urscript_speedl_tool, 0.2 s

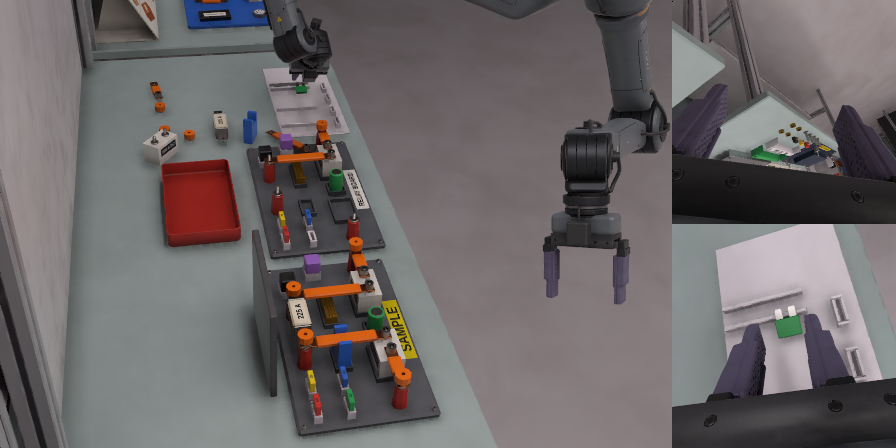R -38 1025 1938, -14 71 69, 99 5 15, 37. L 426 861 955, 6 86 -51, 82 -34 -47, 94. Base. Camera 1098, 3 61 79, 100 -5 0

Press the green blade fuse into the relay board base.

speedl(in_tool([-0.091, 0.012, 0.016, 0.01, 0.82, -0.22]), a=5) # right
rq_move(156) # right
speedl(in_tool([0.000, 0.000, 0.000, 0.00, 0.00, 0.00]), a=5) # left
rq_move(0) # left
set_base([0.000, 0.000, 0.00])
